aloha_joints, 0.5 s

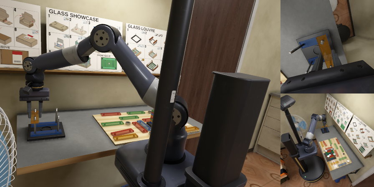R joints -46 56 54 0 69 51, 471 427 91, 0 0 -100, 8 100 0, 29. Torso joints 527. Base. Camera -428 488 463, 80 -54 -26, -52 -84 14
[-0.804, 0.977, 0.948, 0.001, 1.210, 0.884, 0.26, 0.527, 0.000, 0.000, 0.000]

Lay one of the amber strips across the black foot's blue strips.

[-0.805, 1.049, 0.975, -0.002, 1.109, 0.882, 0.17, 0.527, 0.000, 0.000, 0.000]
